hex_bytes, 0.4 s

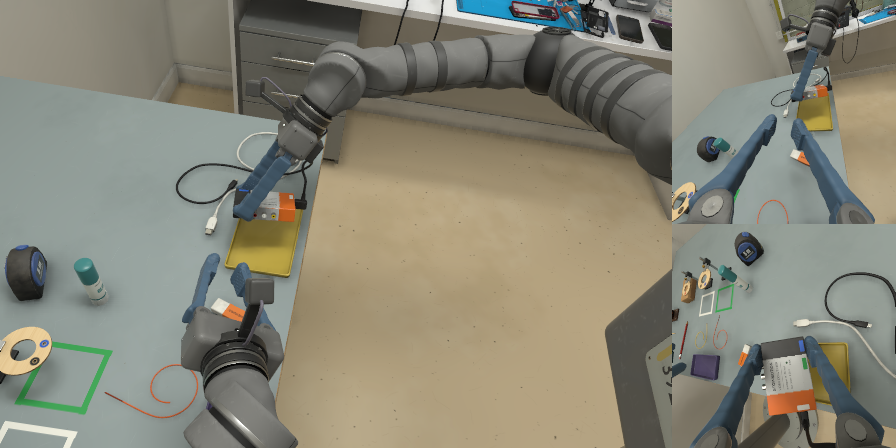R -80 609 547, -53 77 -36, -7 38 92, 64. L -84 542 355, -21 35 91, 89 46 3, 24. Camera 1500, 9 77 64, 99 -11 0

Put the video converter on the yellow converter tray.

78C79883091273349D94F800800800800800800CE4
